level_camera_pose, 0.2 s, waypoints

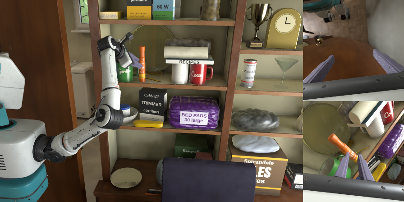R -66 273 1201, 44 46 77, 43 65 -63, 27. L -830 408 1296, 0 100 0, -99 0 12, 128. Camera 1047, 0 37 93, 100 0 0
R483568550544546577543565437027 L293602574500600500401500512128

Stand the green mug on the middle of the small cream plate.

R477564554547548574561543434027 L292602574500600500401500512128
